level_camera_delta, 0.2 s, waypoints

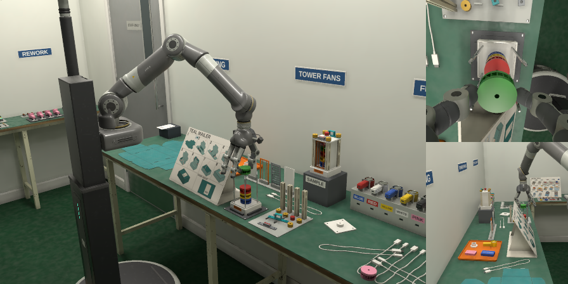R 110 674 1732, 0 100 0, -78 0 -63, 43, tips 0 -35 176, 30 94 176, 0 32 178, -30 95 176. Base. Camera 881, -1 31 95, 100 4 0

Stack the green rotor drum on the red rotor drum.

R500502500500500500485t500511498i500500500m500483496r500500500 B500500500
